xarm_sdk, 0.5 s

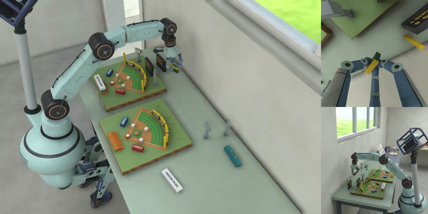R 610 -158 114, 8 -16 -98, 98 21 5, 8, tips 0 -17 147, 6 6 145, -7 6 144. Base. Camera -220 -1094 1154, 41 53 -74, 78 -62 -1
arm.set_servo_cartesian([610.0, -157.7, 113.5, 177.3, 10.2, 101.4])
arm.set_gripper_position(47)
arm.move_thumb(0.0, -17.0, 146.7)
arm.move_index(6.1, 6.5, 144.9)
arm.move_middle(-7.3, 6.5, 144.1)
base.move(0.0, 0.0, 0.0)

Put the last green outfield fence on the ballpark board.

arm.set_servo_cartesian([532.7, -188.7, 114.4, 176.5, 0.2, 53.2])
arm.set_gripper_position(0)
arm.move_thumb(0.0, -8.4, 143.0)
arm.move_index(0.4, 0.8, 140.6)
arm.move_middle(-3.0, 2.0, 141.0)
base.move(0.0, -0.1, 0.0)
